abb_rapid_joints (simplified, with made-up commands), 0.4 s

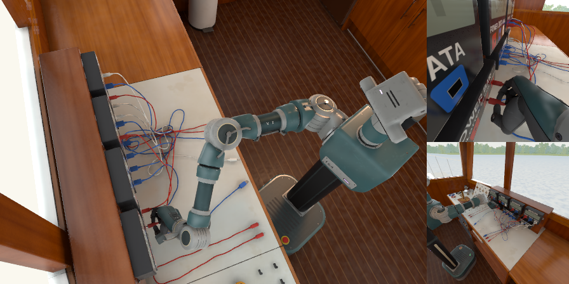R joints 97 24 -125 70 -113 91 -5, 678 -265 878, 50 -22 -84, -40 -92 1, 2, tips 17 34 106, 19 57 108, 7 45 63, -10 43 56, -22 42 51. Torso joints 647. Base. Camera 740 -7 1985, -35 -30 -89, -77 64 8
MoveAbsJ [97.1,24.1,-124.6,70.5,-113.0,90.5,-4.9], v10, fine, tool0;
g_MoveTo 1.9;
Set_thumb [17.3,34.0,106.2];
Set_index [19.2,56.9,107.7];
Set_middle [6.5,44.9,62.9];
Set_ring [-9.9,43.1,56.0];
Set_little [-21.8,41.7,50.8];
Set_torso [646.6];
Set_base [0.0,0.0,0.0];

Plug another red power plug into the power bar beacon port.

MoveAbsJ [96.2,22.2,-124.0,65.5,-112.1,90.7,-5.6], v50, fine, tool0;
g_MoveTo 0.0;
Set_thumb [22.7,65.5,81.0];
Set_index [25.8,28.9,81.8];
Set_middle [6.5,44.8,62.6];
Set_ring [-9.8,43.5,55.7];
Set_little [-21.1,40.9,51.4];
Set_base [-0.1,-0.2,0.0];
